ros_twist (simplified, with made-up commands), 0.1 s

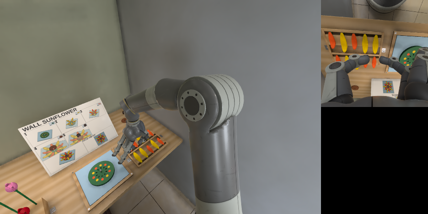R 516 220 124, -2 2 -100, -61 79 3, 24, tips 0 -25 158, 30 120 161, 0 22 160, -30 120 161. Base. Camera 27 146 751, 80 -10 -60, -13 -99 0

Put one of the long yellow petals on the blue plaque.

twist: {linear: {x: -0.018, y: 0.013, z: -0.050}, angular: {x: 0.00, y: 0.00, z: -0.09}}
gripper: {position: 0.031}
thumb: {thumb_x: 0.000, thumb_y: 0.000, thumb_z: 0.000}
index: {index_x: 0.000, index_y: 0.000, index_z: 0.000}
middle: {middle_x: 0.000, middle_y: 0.000, middle_z: 0.000}
ring: {ring_x: 0.000, ring_y: 0.000, ring_z: 0.000}
cmd_vel: {linear: {x: 0.000, y: 0.000}, angular: {z: 0.00}}
